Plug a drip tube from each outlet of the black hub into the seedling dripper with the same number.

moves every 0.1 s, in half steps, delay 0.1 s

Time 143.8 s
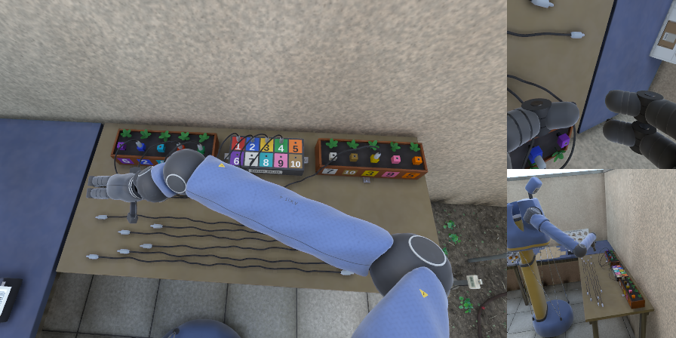C565 R405675315431570516428434478022t500477659i515522660m485522660e568616260

R432506489526436460500
R429510488524436461500
R429512488523436464500
R431518487521436464500e347426580
R433524488519438463500
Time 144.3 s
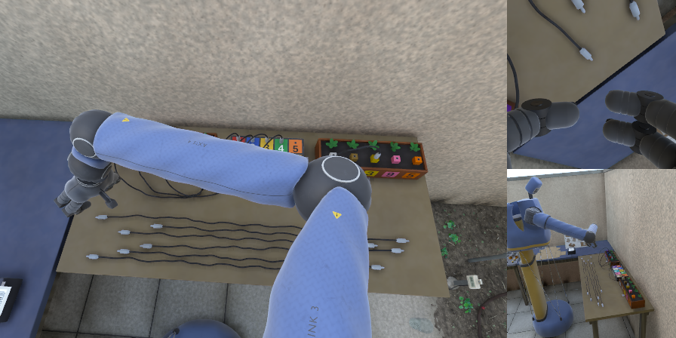C565 R387679312454589500442470424022t500477659i515522660m485522660e535599287

R438534488518442466500e338430554
R445544489516444467500e344436538
R455560492514442468500e341454522
R462576493513442466500
R472582495510450469500
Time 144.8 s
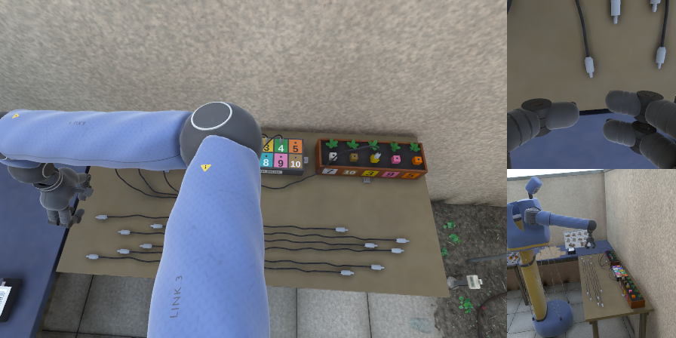C565 R373693310485599497489495401022t500477659i515522660m485522660e494582299

R479576498507464477500
R488554497505480487500
R496522495
R501502497
hold
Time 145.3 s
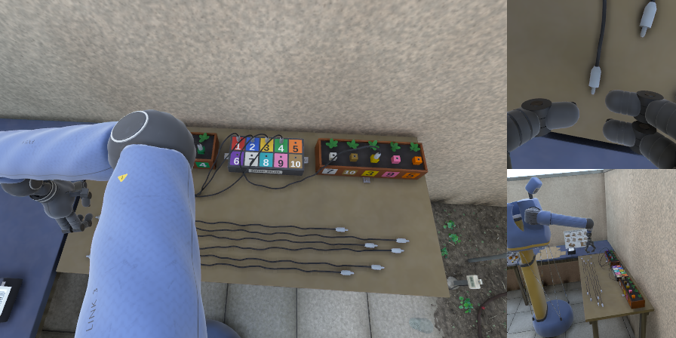C565 R370707309500600499512499401022t500477659i515522660m485522660e469583297

hold
R508512499
R523532498500498500500
R533548496
R535558495
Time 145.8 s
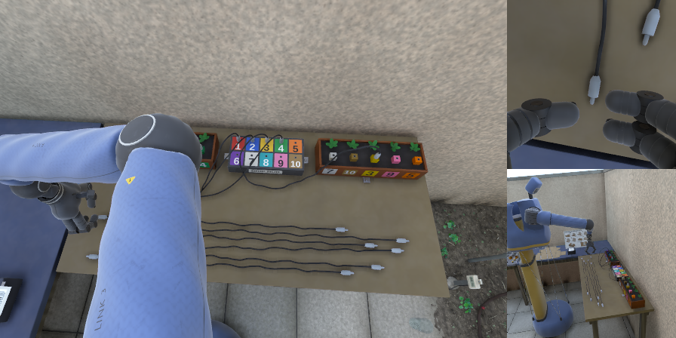C565 R373712310500600500512500401022t500477659i515522660m485522660e471585297

R527554497
R513542499
R503532497
R501522497
R499510498
